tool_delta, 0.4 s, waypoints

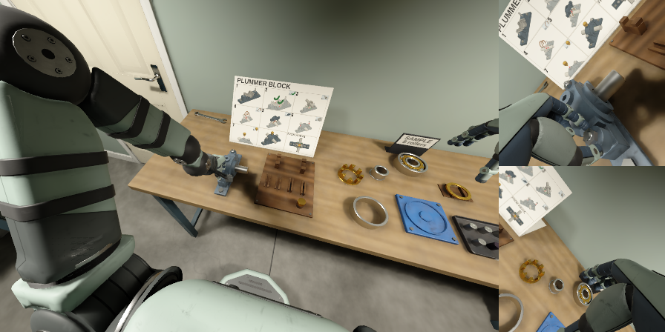R 442 255 220, 0 100 0, 25 0 97, 81, tips 13 -10 103, 18 89 104, 3 90 105, -11 90 102. L -106 512 364, 1 100 -1, -19 -1 -98, 12, tips 12 -22 104, 14 -55 105, 6 -37 61, -8 -34 55. Base. Head 14 52. Camera 598, 0 79 62, 100 0 0

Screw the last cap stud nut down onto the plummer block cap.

R500500500 L499500501501499411496t500496500i499502500m500500501r500500500 B500500500
